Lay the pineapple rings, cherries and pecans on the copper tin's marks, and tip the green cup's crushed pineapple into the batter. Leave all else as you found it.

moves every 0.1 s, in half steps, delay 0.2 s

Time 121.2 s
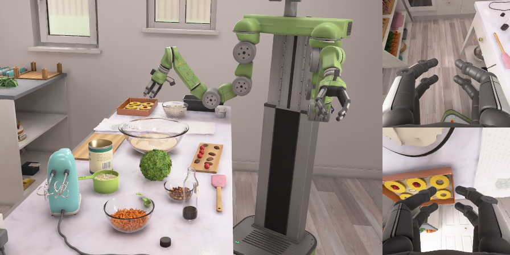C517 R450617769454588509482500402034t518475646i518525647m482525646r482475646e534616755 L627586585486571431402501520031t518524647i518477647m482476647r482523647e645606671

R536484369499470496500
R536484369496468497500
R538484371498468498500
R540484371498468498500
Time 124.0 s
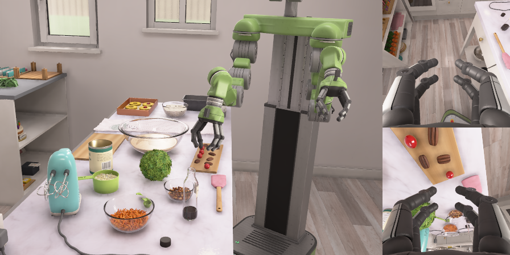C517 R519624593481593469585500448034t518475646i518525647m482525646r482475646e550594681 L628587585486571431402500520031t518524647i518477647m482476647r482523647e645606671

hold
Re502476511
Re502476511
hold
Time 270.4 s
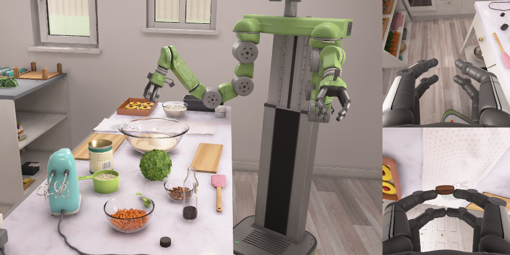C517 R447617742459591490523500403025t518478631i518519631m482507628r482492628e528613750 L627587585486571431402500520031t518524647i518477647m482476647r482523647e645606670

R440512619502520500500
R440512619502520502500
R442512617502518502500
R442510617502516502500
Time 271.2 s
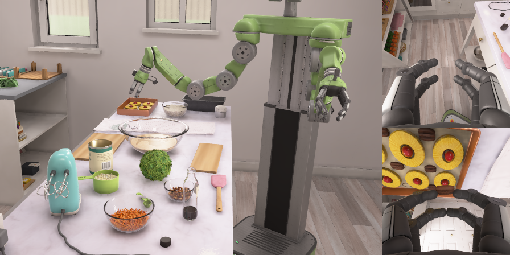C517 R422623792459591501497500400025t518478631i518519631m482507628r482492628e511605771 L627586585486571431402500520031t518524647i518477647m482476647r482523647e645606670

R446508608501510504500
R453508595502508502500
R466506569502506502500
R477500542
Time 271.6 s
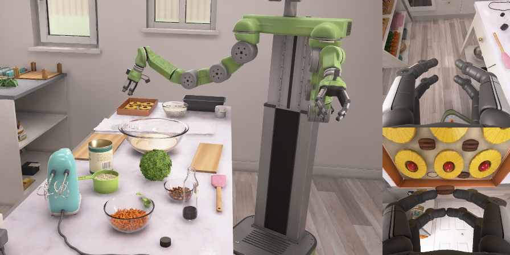C517 R410626815459591504490500400025t518478631i518519631m482507628r482492628e503592782 L627586586486571431402500520031t518524647i518477647m482476647r482523647e645607670

R490498518502502502500
hold
hold
hold
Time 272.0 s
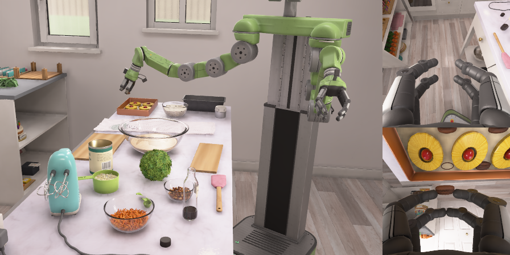C517 R407626821458591505488500401025t518478631i518519631m482507628r482492628e501587785 L627586585486571431402500520031t518524647i518477647m482476647r482523647e645607670

R502498500
hold
R502502500
R503510496
R501522494
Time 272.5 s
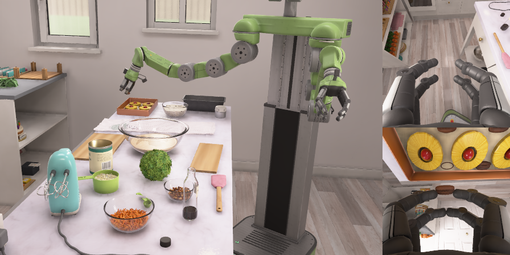C517 R407627821458591505488500401025t518478631i518519631m482507628r482492628e501587785 L627586585486571431402501520031t518524647i518477647m482476647r482523647e645607670

R501534496
R500542498
R502546498
R502542498
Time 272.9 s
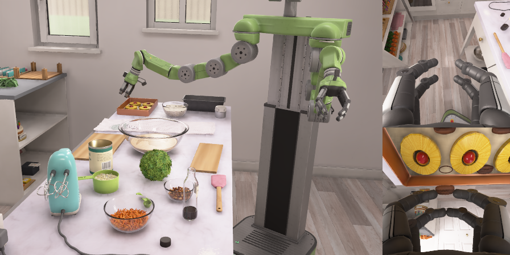C517 R406634820458591505489500401025t518478631i518519631m482507628r482492628e501589784 L627586585486571431402500520031t518524647i518477647m482476647r482523647e645607670

R502534498
R502522498500500502500
R504512501
hold
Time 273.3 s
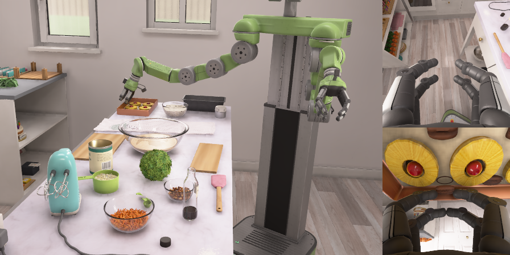C517 R406641820458590505489500401025t518478631i518519631m482507628r482492628e502592784 L627586585486571431402500520031t518524647i518477647m482476647r482523647e645607670

R504500501
hold
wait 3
R505496497
hold
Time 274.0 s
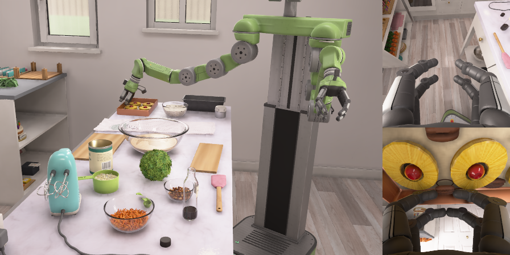C517 R406642820457590505488500401025t518478631i518519631m482507628r482492628e502592784 L627586585486571431402500520031t518524647i518477647m482476647r482523647e645607670

hold
hold
Rt500504498i500493497
R504500501t500501499i500498499
Rt500499500i500501500m500501500r500499500
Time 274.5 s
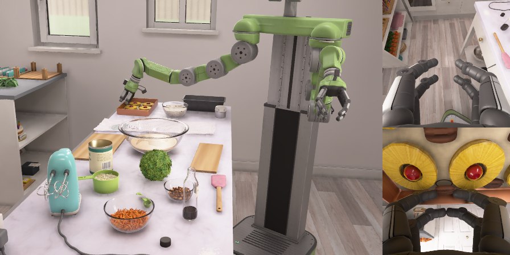C517 R406642820457590505488500401025t518478631i518519631m482507628r482492628e503593784 L627586585486571431402500520031t518524647i518477647m482476647r482523647e645607670

Rt500498500m500502500r500498500
Rt500498500i500503500m500503500r500497500
R502496500t500495500i500507500m500514502r500487502
R502488500t500493500i500510500m500518502r500484502
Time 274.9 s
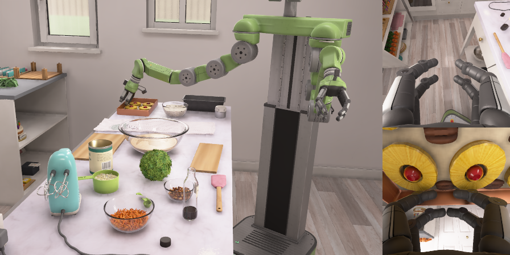C517 R406643820457590505488500401027t518477631i518520631m482509628r482491628e503593784 L627586585486571431402500520031t518524647i518477647m482476647r482523647e645607670

R504478501t500496500i500506500r500486502
R504460501t500499500i500502500r500491501
R504446501t500502499i500499499
R502446500
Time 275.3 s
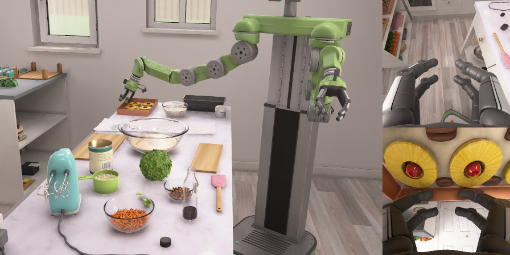C517 R406638820457590505488500401041t518471631i518528631m482525630r482475630e502592784 L627586585486571431402501520031t518524647i518477647m482476647r482523647e645607670

R502458500t500501500
R504476499
hold
hold
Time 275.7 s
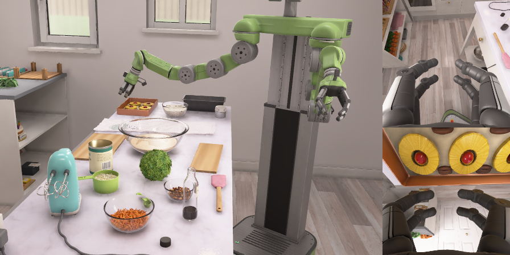C517 R406630820457590505488500401038t518473631i518527630m482526630r482473630e501589784 L627586585486571431402500520031t518524647i518477647m482476647r482523647e645607670

R502498500
Rm500501500
Rt500495505i500506506m500506506r500494506
Rt500483513i500520514m500520514r500480514
Rt500466516i500536516m500536516r500464516
Rt500464511i500539510m500539510r500461510
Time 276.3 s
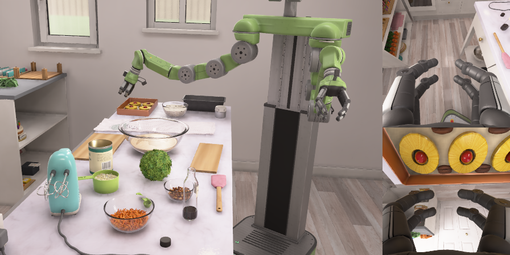C517 R406630819457590505488500401044t518470634i518530634m482530634r482470634e501589784 L627586585486571431402500520031t518524647i518477647m482476647r482523647e645607670

Rt501473503
Rt501485499i500513499m500513499r500487499
hold
hold
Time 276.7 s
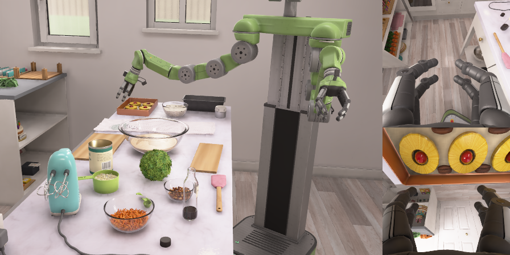C517 R406630819457590505488500401125t518431648i518572647m482572647r482428647e501589784 L627586585486571431402500520031t518524647i518477647m482476647r482523647e645607670

R511494486502494500500t500505500i500497500m500497500r500503500 L516496493500496500500
R523490468506488499500i500495500m500495500r500505500 L533494486500492500500
R538484440512480500500i500495500m500495500 L560490473500484500500
R552476414518472500500t500503500i500496500m500495500r500504500 L586486466500478500500
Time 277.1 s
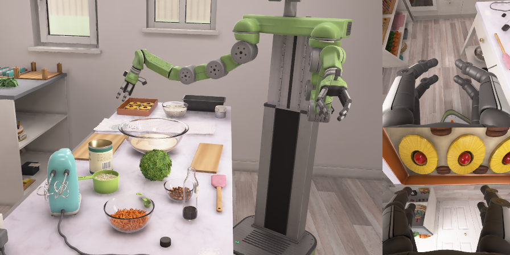C517 R408629816457590505493502400124t519431647i518571647m482570647r482429647e503593782 L630586584488571430402501517031t518524647i518477647m482476647r482523647e645606669

R562472394522464500500i500496500m500495500r500504500 L607484466500472502500
R568470385523458498500t500502500i500496500r500504500 L620488473500470502500
R570472381523456498500t500502500 L627492488500468500500
R568472381525456499500i500497501m500497501r500503501 L627496509498466498500
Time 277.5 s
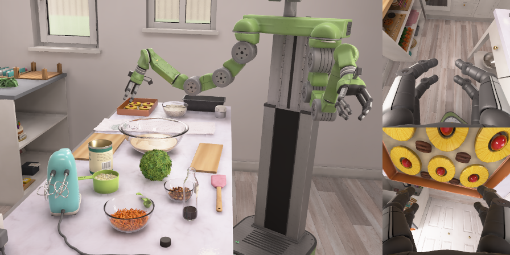C517 R420624796455589508517517403115t519434647i518565647m482564647r482435647e512606770 L651583577500571430400499499031t518524647i518477647m482476647r482523647e650603663

R568474383525454499500t500505501i500491502m500490502r500509502 L623504528498466498500
R568472383525452499500t500499500i500500499m500499500r500500499 L618510544500468500500
R570472383524452501500t500503500i500495500m500496500r500505500 L604516551500470500500
R570474381524450501500t500499499i500505499m500506499r500496499 L588516552500474498500
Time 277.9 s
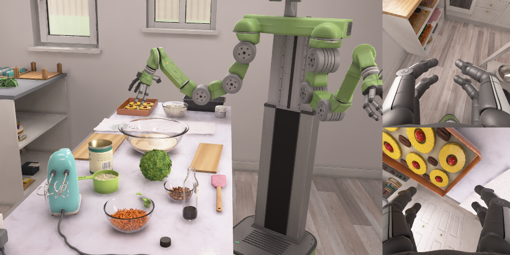C517 R433618771452587510546534418106t519437648i518559648m482558648r482441648e522613758 L677584581517571431403499476031t518524647i518477647m482476647r482523647e656604665

R568476381524448501500i500504499m500505499 L563514543500480498500
R568476381526448501500r500496499 L539510530500486500500
R568476381526446503500 L517506516
R568476381526444503500 L507502505
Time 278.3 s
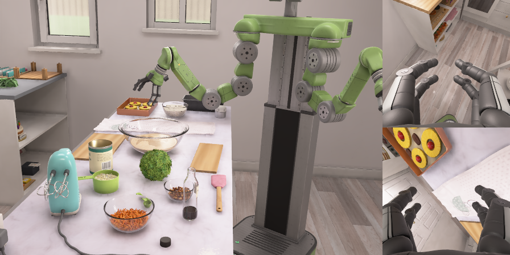C517 R447613746448585508570548447111t519436647i518563647m482563647r482437647e533615747 L691586590527570434408500462031t518524647i518477647m482476647r482523647e658606670

R570476383526444505500
R570478383526444505500
R570478383525442507500
R570480383525442509500
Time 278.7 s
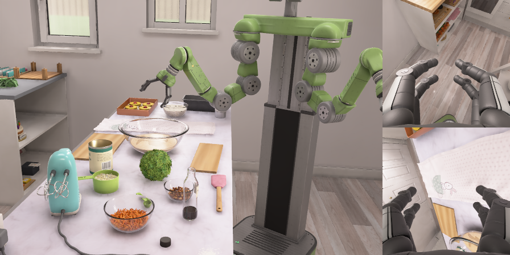C517 R461608721443582502581557489112t519436647i518564646m482564647r482436646e544615740 L692587590528571435408500461031t518524647i518477647m482476647r482523647e658607671

R570480383525440509500
R568482383524440511500
R568482383524442513500
R568482383524442515500
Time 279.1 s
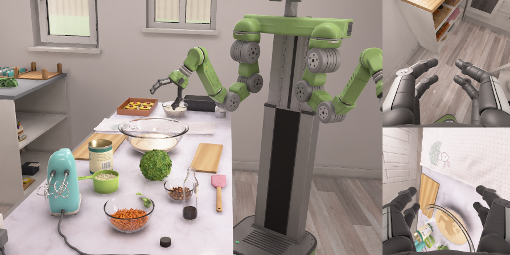C517 R475604696438578492572561533112t519436647i518564646m482564647r482436646e552613735 L692587590528571435408500461031t518524647i518477647m482476647r482523647e658607671

R570484385522442514500
R570484385522444514500
R568484383521446516500
R568484383520446520500
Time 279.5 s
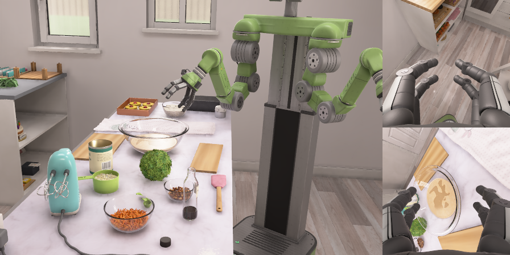C517 R490601671436574480545558568112t519436647i518564646m482564647r482436646e556611728 L692587590528571435408500461031t518524647i518477647m482476647r482523647e658607671

R568486383520448520500
R568486383520450520500
R568486383518452522500
R570488383518452524500
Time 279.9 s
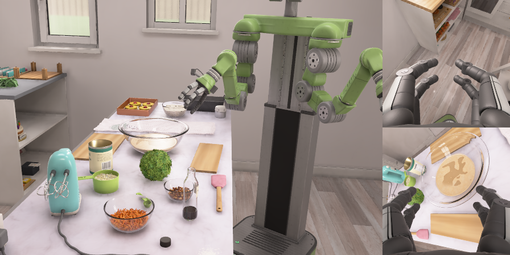C517 R503598645435569468509548587112t519436647i518564646m482564647r482436646e560608718 L692587590528571435408500461031t518524647i518477647m482476647r482523647e658607671

R570488383518454524500
R568488383517456526500
R568488383515460525500
R568490383515462525500
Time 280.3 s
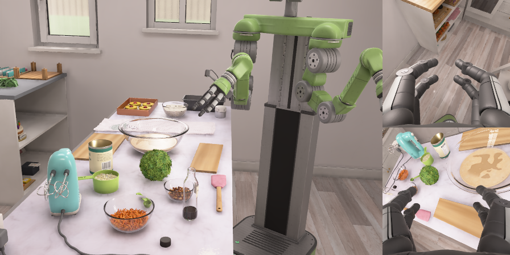C517 R518595620436564457472533590112t519436647i518564646m482564647r482436646e565604706 L692587590528571435408500461031t518524647i518477647m482476647r482523647e658607671

R568490383515462527500
R568490385513464527500
R564490392511468525500
R556490403512470523500
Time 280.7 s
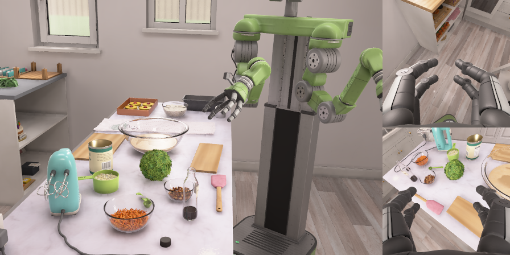C517 R532593595437558448446514583112t519436647i518564646m482564647r482436646e571597694 L692587590528571435408500461031t518524647i518477647m482476647r482523647e658607671

R541492429509478518500
R527494454504486511500
R512496480501492506500
hold
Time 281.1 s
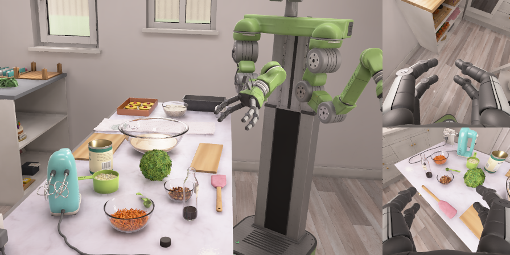C517 R541592578438554443433500574112t519436647i518564646m482564647r482436646e575589685 L692587590527571435408500461031t518524647i518477647m482476647r482523647e658607671

hold
hold
hold
hold
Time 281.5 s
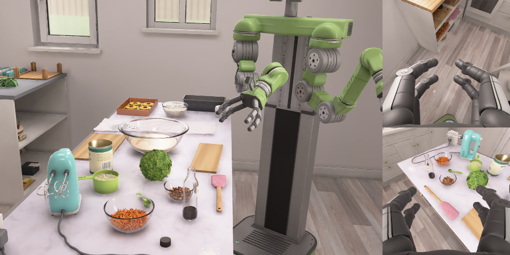C517 R541592578438553442432500573112t519436647i518564646m482564647r482436646e575589685 L692587590527571435408500461031t518524647i518477647m482476647r482523647e658607671

R497498504
R497498505
hold
hold
hold
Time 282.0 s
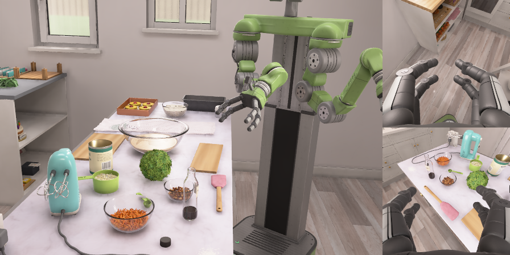C517 R541592578438553442431500573112t519436647i518564646m482564647r482436646e575589685 L692587590527571435408500461031t518524647i518477647m482476647r482523647e658607671

B501501499
B502504496
B504510491
B507515486
B510521481
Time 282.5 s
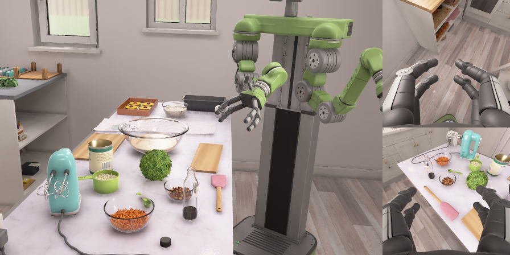C517 R540592578438553442432500573112t519436647i518564646m482564647r482436646e575589684 L691587589527571435408500462031t518524647i518477647m482476647r482523647e658607668

B513526477
B515530472
B518534468
B520538464
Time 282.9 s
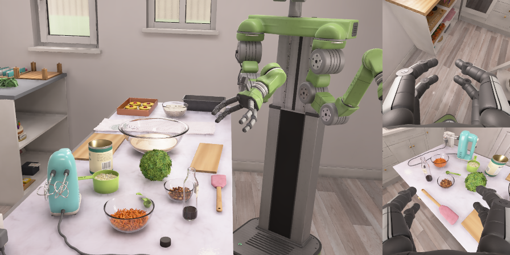C517 R536592573434553446436500577112t519436647i518564646m482564647r482436646e577589677 L687587576523571433406500467031t518524647i518477647m482476647r482523647e659607656

B522543460
B524546457
B526550453
B527552451
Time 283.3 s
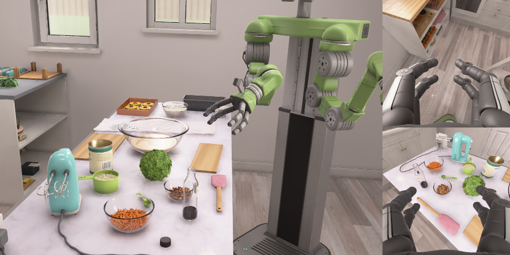C517 R526592567429553454445500584112t519436647i518564646m482564647r482436646e578589664 L677587552516571431403500478031t518524647i518477647m482476647r482523647e657607634

B529555448
B530557446
B532559444
B532560443
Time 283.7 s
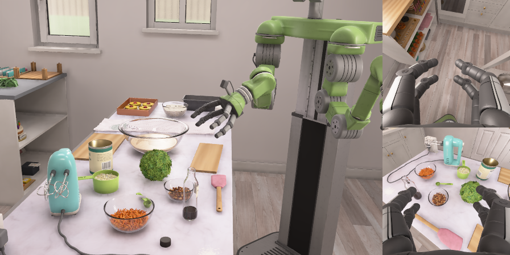C517 R512592559423553465458500591112t519436647i518564646m482564647r482436646e578589648 L659587523505571429400500492031t518524647i518477647m482476647r482523647e652607606

B533561442
B533562441
B534563441
B533562441
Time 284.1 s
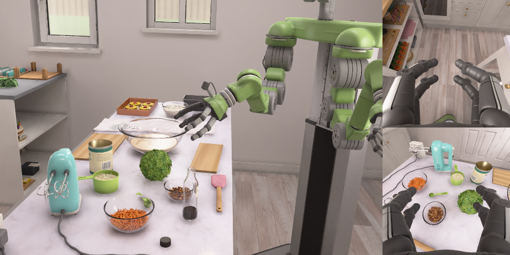C517 R495592554418553478474500597112t519436647i518564646m482564647r482436646e575589630 L634587493493571430400500509031t518524647i518477647m482476647r482523647e640606576

B533561442
B532559443
R501498506 B531558445
B529556447
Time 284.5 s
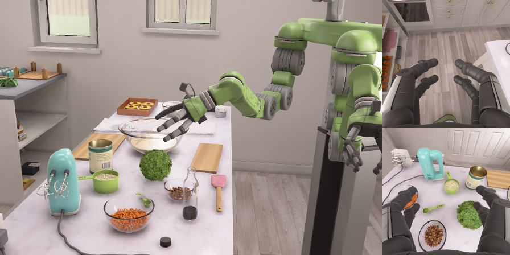C517 R477592550415553493491500600112t519436647i518564646m482564647r482436646e569589612 L603587467481571432403500526031t518524647i518477647m482476647r482523647e624606548

B528554449
B527551452
B525548455
B523545458
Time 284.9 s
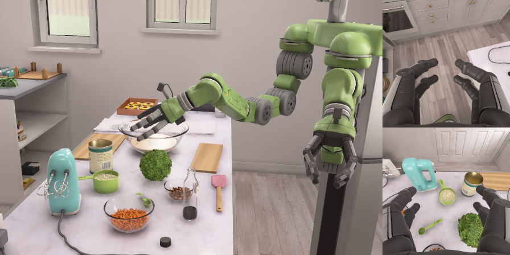C517 R460592551415553506507500600112t519436647i518564646m482564647r482436646e561590598 L572587449471571436409500541031t518524647i518477647m482476647r482523647e606606526

B521541461
B519537465
B516532470
B514527474
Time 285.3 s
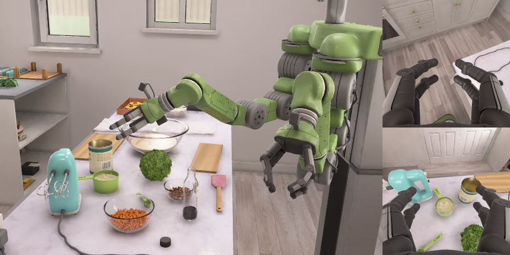C517 R447592553417553516519500598112t519436647i518564646m482564647r482436646e553590588 L546587438463571440414500551031t518524647i518477647m482476647r482523647e590606512

B512523479
B509518483
B506513488
B503508493
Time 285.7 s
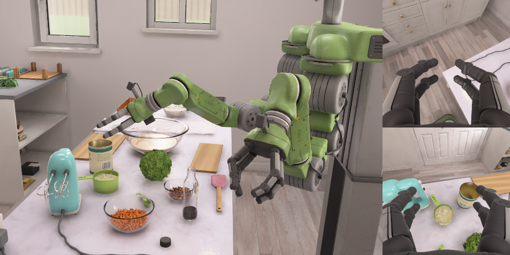C517 R440592555418553522526500597112t519436647i518564646m482564647r482436646e549590583 L530587433459571442418500558031t518524647i518477647m482476647r482523647e580606504

hold
hold
hold
hold
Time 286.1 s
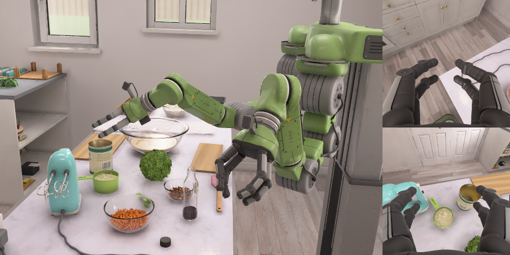C517 R438592555418553524528500596112t519436647i518564646m482564647r482436646e548590582 L526587432458571443419500559031t518524647i518477647m482476647r482523647e578606503

hold
hold
hold
hold
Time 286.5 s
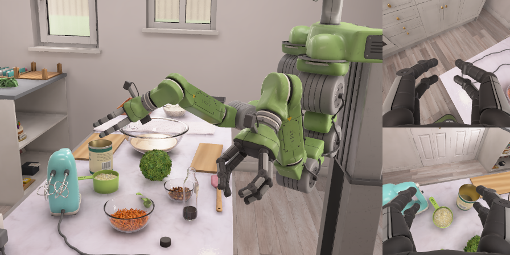C517 R438592556418553523528500596112t519436647i518564646m482564647r482436646e548589581 L526587432458571443419500559031t518524647i518477647m482476647r482523647e578607502

hold
hold
R500512500
R497528495
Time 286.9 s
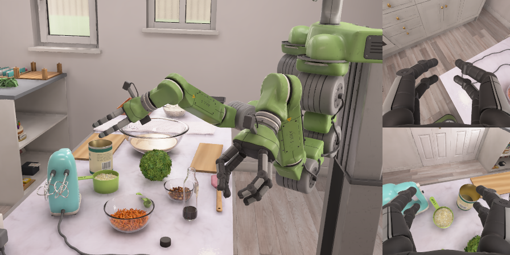C517 R438592555418553523528500596112t519436647i518564646m482564647r482436646e548589581 L526587432458571443419500559031t518524647i518477647m482476647r482523647e578607502

R495554493500498500500
R494576491
R494596491
R494604491
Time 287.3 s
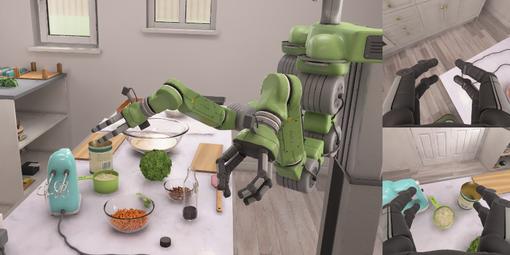C517 R437600554418553523527500596112t519436647i518564646m482564647r482436646e548593582 L526587432458571443419500559031t518524647i518477647m482476647r482523647e578607502

R497604495
R500598500498498500500
R502588500
R504578503
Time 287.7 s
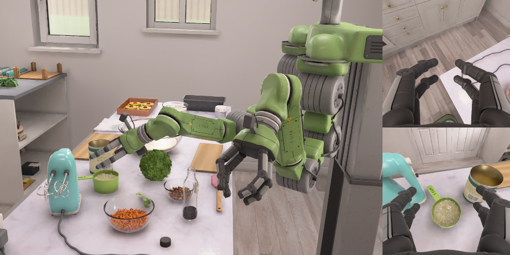C517 R435622552418553523527500596112t519436647i518564646m482564647r482436646e550600582 L526587432458571443419500559031t518524647i518477647m482476647r482523647e578607502

R504560503
R502544502
R502526500
R504516503
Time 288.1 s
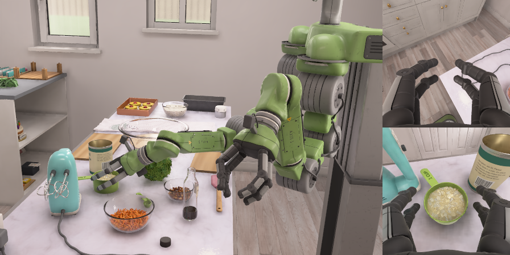C517 R436637552418553522526500596112t519436647i518564646m482564647r482436646e550604583 L526587432458571443419500559031t518524647i518477647m482476647r482523647e578607502

hold
hold
hold
R502498500
